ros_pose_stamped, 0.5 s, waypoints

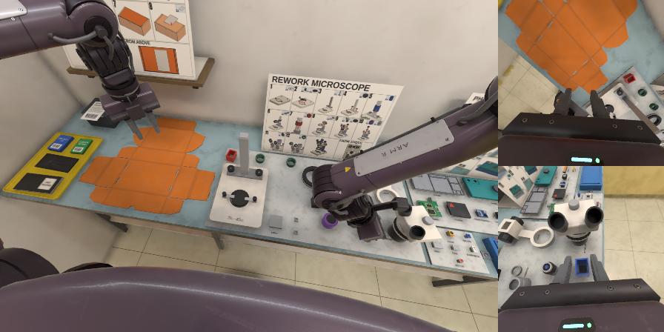R 377 -316 100, 12 -70 -71, -99 -17 0, 35. L 475 351 265, 0 0 -100, 66 -76 0, 36. Base. Camera 127 13 671, 56 9 -82, 16 -99 0
right_pose: {position: {x: 0.3769, y: -0.3160, z: 0.1001}, orientation: {x: 0.705, y: -0.597, z: 0.292, w: 0.246}}
right_gripper: {position: 0.0353}
left_pose: {position: {x: 0.4750, y: 0.3512, z: 0.2649}, orientation: {x: -0.937, y: -0.350, z: -0.001, w: 0.002}}
left_gripper: {position: 0.0357}
base: {forward: 0.0000, left: 0.0000, turn_left: 0.000}

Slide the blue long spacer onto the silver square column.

right_pose: {position: {x: 0.3782, y: -0.3154, z: 0.0995}, orientation: {x: 0.705, y: -0.597, z: 0.292, w: 0.246}}
right_gripper: {position: 0.0443}
left_pose: {position: {x: 0.4755, y: 0.3510, z: 0.2638}, orientation: {x: -0.937, y: -0.350, z: -0.001, w: 0.002}}
